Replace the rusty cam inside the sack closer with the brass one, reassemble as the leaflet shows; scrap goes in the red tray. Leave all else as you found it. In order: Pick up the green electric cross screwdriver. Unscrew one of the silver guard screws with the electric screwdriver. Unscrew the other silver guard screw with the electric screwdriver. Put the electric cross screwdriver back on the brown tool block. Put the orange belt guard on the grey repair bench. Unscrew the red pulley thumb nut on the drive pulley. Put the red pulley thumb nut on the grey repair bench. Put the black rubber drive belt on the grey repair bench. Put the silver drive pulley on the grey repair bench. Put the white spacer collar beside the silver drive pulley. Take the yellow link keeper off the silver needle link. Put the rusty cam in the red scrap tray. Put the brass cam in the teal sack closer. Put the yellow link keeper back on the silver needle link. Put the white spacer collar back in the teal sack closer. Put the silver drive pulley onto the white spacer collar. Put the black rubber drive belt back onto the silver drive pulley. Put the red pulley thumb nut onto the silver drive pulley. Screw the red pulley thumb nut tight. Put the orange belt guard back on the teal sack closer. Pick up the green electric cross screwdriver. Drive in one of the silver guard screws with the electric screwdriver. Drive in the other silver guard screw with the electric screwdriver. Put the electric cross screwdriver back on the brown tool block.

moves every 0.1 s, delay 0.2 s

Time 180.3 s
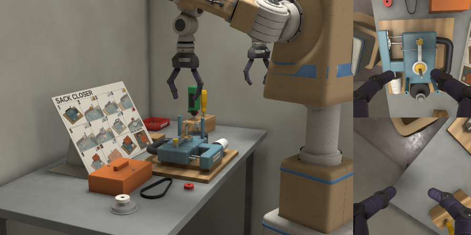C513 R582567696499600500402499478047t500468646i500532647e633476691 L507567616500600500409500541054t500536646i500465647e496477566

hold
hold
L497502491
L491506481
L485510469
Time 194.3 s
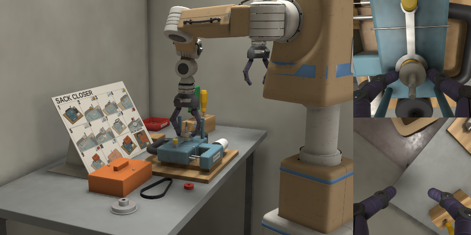C513 R582567696500600500402500478047t500468646i500532647e633476691 L508604634500600500409500541041t500530646i500473645e504507587

L500455497
L495459486i500502500
L489471474e486477478
L484487462e482483470
L480499453e479493463
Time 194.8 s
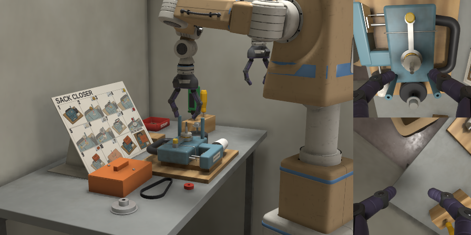C513 R582567696500600500402500478047t500468646i500532647e633476691 L506586630499600501409499541050t500533646i500467646e500496582

L479505450e479500459
L478505450e482502458
L479505452e485503457
L479505452e488505456
L479505452e491506455
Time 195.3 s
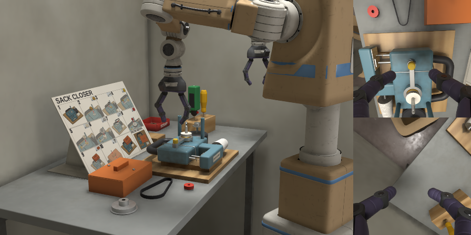C513 R582567696500600500402500478047t500468646i500532647e633476692 L495586605500600500409500541049t500533646i500468646e489492560

L479505450e494508453
L479504452e498508457
L479504452e501506457
L479505452
L479505451
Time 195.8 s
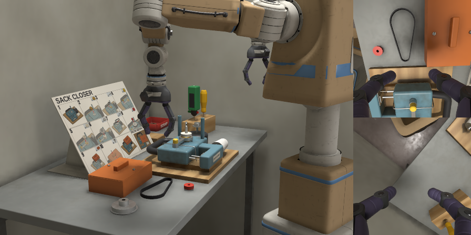C513 R582567696500600500402500478047t500468646i500532647e633476691 L483589579500600500409500541049t500533646i500468646e485495534

L479505451
L480504452
L480506452
L480509454
L482517459
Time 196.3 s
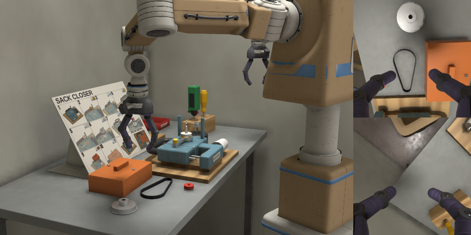C513 R582567696500600500402500478047t500468646i500532647e633476692 L471593553500600501409500541049t500533646i500468646e489500510

L485525465
L490532476e501512501
L495536485
L499530493
L501521498
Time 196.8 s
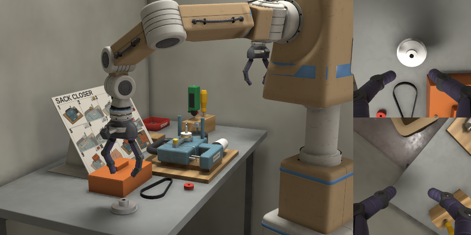C513 R582567696500600500402500478047t500468646i500532647e633477691 L462607535501600500409501541049t500533646i500468646e493505502

L502510500
hold
hold
hold
hold
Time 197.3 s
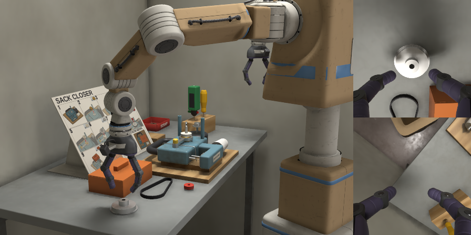C513 R582567696500600500402500478047t500468646i500532647e633477691 L462615533500600500409500541049t500533646i500468646e492508505

hold
L502498501
L502498502
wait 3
Lt500499500i500502500
L502499500t500495499i500508499
L502507500t500499500i500502500
L502516500t500494499i500508499e497511509
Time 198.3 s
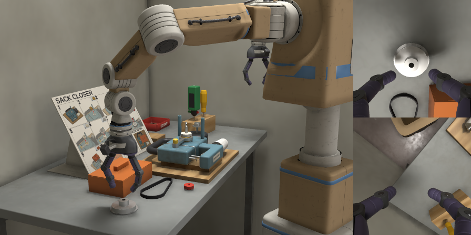C513 R582567696500600500402500478047t500468646i500532647e633477691 L462615534500600500409500541049t500533646i500468646e492508505

L501520500t500499500i500501500e497511511
L502519500t500495500i500508499e496511512
L502512500t500502501i500496501
L501504499t500502501
L501499500
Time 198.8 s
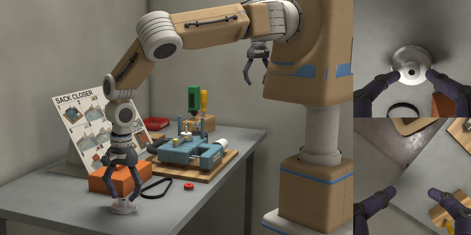C513 R582567696500600500402500478047t500468646i500532647e633476691 L462623534500600500409500541036t500528645i500475646e490513509

hold
Li500499500
hold
Lt500495500i500505500
L501499499
Lt500495500i500505500
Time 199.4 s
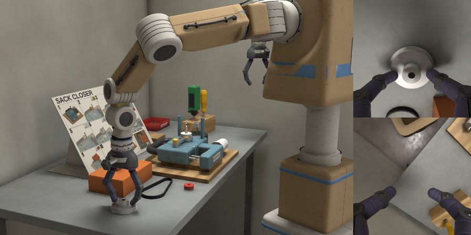C513 R582567696500600500402500478047t500468646i500532647e633476691 L462625534500600500409500541042t500529646i500471646e490513509

L502498499t500495500i500505500
Lt500495500i500505500
Lt500495500i500505500
Lt500495500i500505500
Lt500499500i500505500
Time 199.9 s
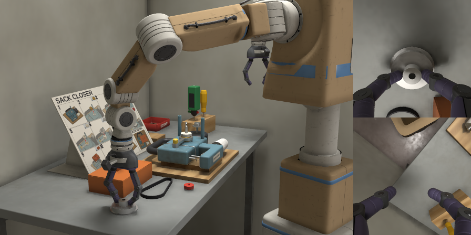C513 R582567696500600500402500478047t500468646i500532647e633476691 L462625534500600500409500541026t500521646i500479646e490513509

Lt500496498i500505498
Lt500492497i500511496
Lt500488495i500516493
hold
L501496500t500488496i500516494
L501488501
L502478501
L504467504500499500500
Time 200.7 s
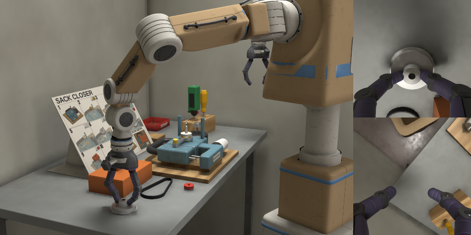C513 R582567696500600500402500478047t500468646i500532647e633476691 L462625534500600500409500541021t500519646i500481646e490513509

L506457508500498500500
L507450511500497500500
L507450512500497499500
L508448515499496499500
L510450519499496499500
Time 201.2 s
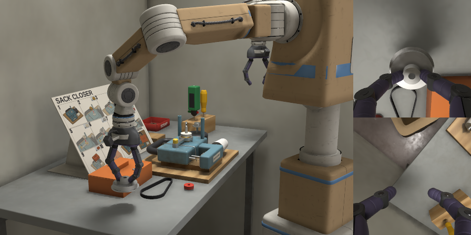C513 R582567696500600500402500478047t500468646i500532647e633476692 L464607537499600500408499539021t500519646i500481646e493507502

L513457526500496499500
Re498500499 L517464533500496499500e490483521
L520472541499496499500e486478530
L522481545499496499500e486475537
L524491547500496499500e488477541
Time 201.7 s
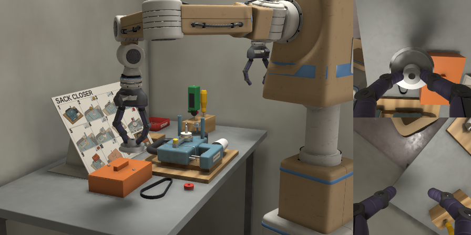C513 R582567696500600500402500478047t500468646i500532647e633476691 L469584549499600501405499532021t500519646i500481646e492501503

L523496546500496500500
L524498547500497500500
L524499548501497499500
L524498548501497499500
L523498547501497500500
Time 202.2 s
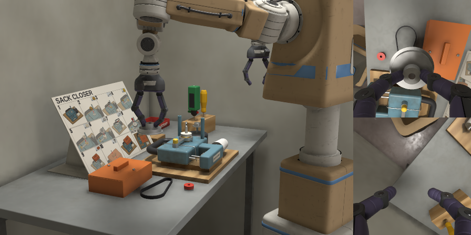C513 R582567696500600500402500478047t500468646i500532647e633476691 L479579571499600499403499526021t500518646i500481646e486491525

L523499547501496500500
L524499546
L525498547500497500500e512493551
L524498548500496500500e517491552
L523498548501496500500e520496549
